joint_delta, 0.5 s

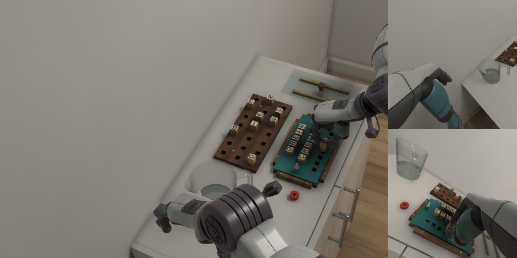R joints 126 33 -90 139 48 -94 95, 562 36 67, 7 2 -100, 98 17 8, 4, tips 21 40 153, 24 74 155, 9 56 79. L joints 90 109 -30 115 101 -71 16, 537 570 308, 0 1 -100, -100 0 0, 119, tips 22 14 152, 30 -130 154, 6 -130 154. Torso joints 277. Camera 138 923 1242, 48 -45 -75, -76 -64 -9

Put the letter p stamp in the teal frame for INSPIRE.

R490500488509466494513496t501508498i501492498m500500500
